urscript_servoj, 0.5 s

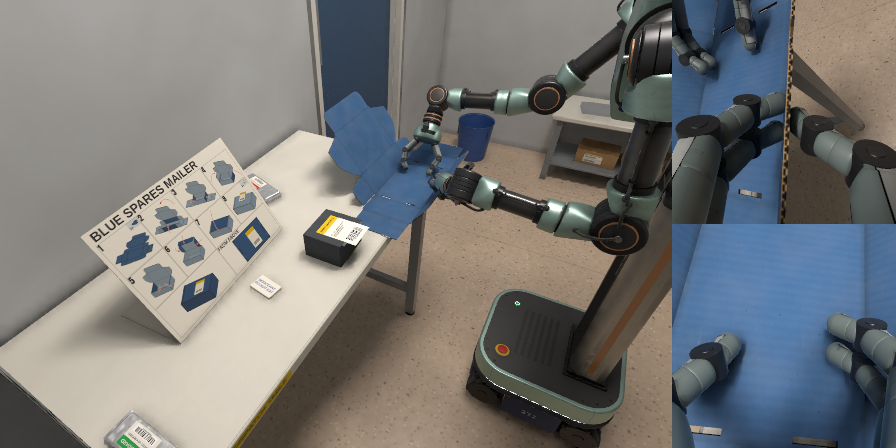R joints 30 -7 55 36 -85 -9, 565 -13 23, -1 67 -74, 99 13 10, 60, tips 0 -39 145, 12 37 147, -12 38 147. L joints -12 5 107 52 -67 -22, 448 101 49, 43 -68 -59, -81 0 -58, 0, tips 0 9 145, 12 -5 146, -12 -5 146. Torso joints 761. Base. Camera 176 1077 750, 43 -64 -64, -86 -51 -6
servoj([0.5279, -0.1307, 0.9615, 0.6207, -1.4763, -0.1633]) # right
rq_move(134) # right
set_thumb([0.000, -0.039, 0.145]) # right
set_index([0.012, 0.037, 0.147]) # right
set_middle([-0.012, 0.038, 0.147]) # right
servoj([-0.2170, 0.0903, 1.8672, 0.9111, -1.1632, -0.3754]) # left
rq_move(255) # left
set_thumb([0.000, 0.009, 0.145]) # left
set_index([0.012, -0.005, 0.146]) # left
set_middle([-0.012, -0.005, 0.146]) # left
set_torso([0.761])
set_base([0.000, 0.000, 0.0000])

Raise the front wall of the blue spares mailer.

servoj([0.5287, -0.1289, 0.9370, 0.6165, -1.4515, -0.1805]) # right
set_thumb([0.000, -0.039, 0.146]) # right
servoj([-0.2117, 0.0904, 1.8651, 0.9106, -1.1674, -0.3713]) # left
rq_move(234) # left
set_thumb([0.000, 0.017, 0.145]) # left
set_index([0.012, -0.014, 0.146]) # left
set_middle([-0.012, -0.014, 0.146]) # left
